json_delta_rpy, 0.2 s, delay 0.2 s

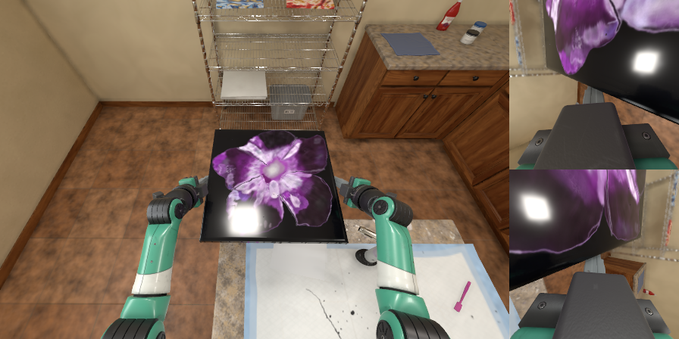R 623 -265 1166, 73 17 -67, 69 -19 70, 0. L 623 156 1169, 73 -17 -67, -69 -18 -70, 0. Base. Head 0 57. Camera 269 0 1783, 54 0 -84, 0 -100 0

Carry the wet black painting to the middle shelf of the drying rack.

{"base": {"forward": 55.5, "left": -0.2, "turn_left": 0.0}}
